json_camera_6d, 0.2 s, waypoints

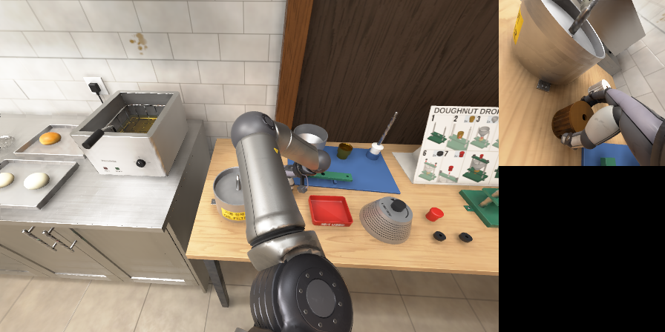R 121 77 782, 0 71 70, -81 -42 42, 53, tips 12 6 104, 20 71 106, 6 71 105, -8 36 47. Base. Head -61 45. Camera 647, 0 -71 -71
{"arm": {"position": [0.121, 0.077, 0.782], "rotation": [-0.593, 0.565, -0.574, -0.805, -0.419, 0.419], "gripper": 0.053, "thumb": [0.012, 0.006, 0.104], "index": [0.020, 0.071, 0.106], "middle": [0.006, 0.071, 0.105], "ring": [-0.008, 0.036, 0.047]}, "base": [0.000, 0.000, 0.000], "head": [-1.059, 0.784]}

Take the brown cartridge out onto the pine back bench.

{"arm": {"position": [0.121, 0.077, 0.782], "rotation": [-0.593, 0.565, -0.574, -0.805, -0.419, 0.419], "gripper": 0.063, "thumb": [0.012, 0.002, 0.104], "index": [0.020, 0.076, 0.106], "middle": [0.006, 0.077, 0.105], "ring": [-0.008, 0.034, 0.051]}, "base": [0.000, 0.000, 0.000], "head": [-1.058, 0.784]}
